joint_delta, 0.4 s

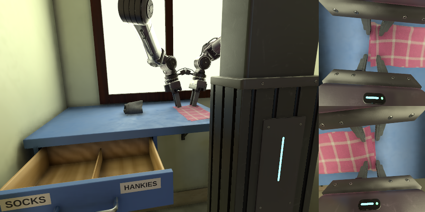R joints 33 14 -58 49 -54 -30 4, 454 -72 755, -3 23 -97, 100 -1 -3, 23. L joints 22 -1 -29 46 -40 -54 -28, 457 7 755, -3 -22 -97, -100 1 3, 27. Torso joints 894. Base. Camera -419 251 941, 96 -16 -21, -17 -98 -3

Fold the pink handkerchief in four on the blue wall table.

R492506498513507498501489 L490503498513501498506488 B500500500
